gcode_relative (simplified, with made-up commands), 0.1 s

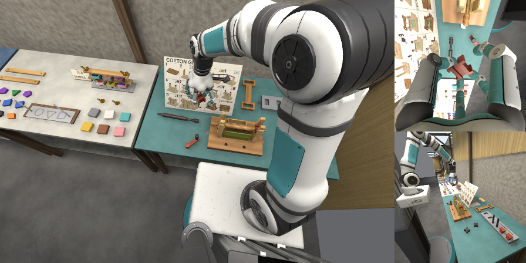R 464 262 1105, -4 4 -100, -65 75 6, 38, tips 0 -26 147, 50 -17 147, 16 23 147, -17 23 147, -50 -16 147. Base. Camera 2 198 1723, 43 7 -90, 16 -99 0

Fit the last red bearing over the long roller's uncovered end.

G91 G1 X-4.2 Y-23.6 Z-10.8 A0.1 B0.0 C-8.0 S23.7
